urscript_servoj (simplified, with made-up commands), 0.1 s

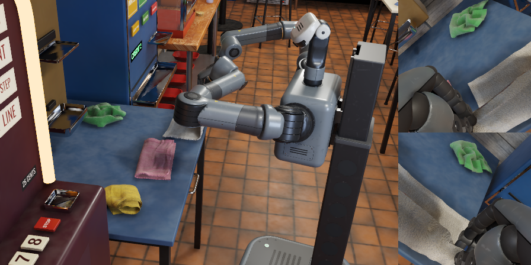R joints 102 101 -100 118 -87 52 -155, 495 -242 871, -9 -2 -100, 97 22 -9, 0, tips 17 42 122, 24 58 125, 6 55 124, -13 50 121. L joints 90 44 -74 129 68 -100 115, 456 -32 877, -9 -2 -100, -97 -24 9, 0, tips 14 -43 123, 24 -48 124, 6 -51 125, -13 -48 121. Torso joints 472. Base. Camera -99 1521 1705, 29 -83 -48, -94 -35 3
right: servoj([1.7854, 1.7680, -1.7527, 2.0575, -1.5151, 0.9105, -2.6969])
right: rq_move(255)
right: set_thumb([0.017, 0.042, 0.122])
right: set_index([0.024, 0.058, 0.125])
right: set_middle([0.006, 0.055, 0.124])
right: set_ring([-0.013, 0.050, 0.121])
left: servoj([1.5667, 0.7727, -1.2907, 2.2488, 1.1832, -1.7425, 2.0108])
left: rq_move(255)
left: set_thumb([0.014, -0.043, 0.123])
left: set_index([0.024, -0.048, 0.124])
left: set_middle([0.006, -0.051, 0.125])
left: set_ring([-0.013, -0.048, 0.121])
set_torso([0.472])
set_base([0.000, 0.000, 0.0000])

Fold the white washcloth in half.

right: servoj([1.8264, 1.6909, -1.8090, 1.9742, -1.4803, 0.9107, -2.7181])
right: set_thumb([0.021, 0.069, 0.108])
right: set_index([0.023, 0.038, 0.117])
right: set_middle([0.006, 0.045, 0.120])
left: servoj([1.5546, 0.7809, -1.2871, 2.1829, 1.1887, -1.7083, 1.9406])
left: set_thumb([0.021, -0.075, 0.106])
left: set_index([0.022, -0.031, 0.115])
left: set_middle([0.006, -0.039, 0.119])
set_torso([0.473])
set_base([0.000, 0.000, 0.0003])
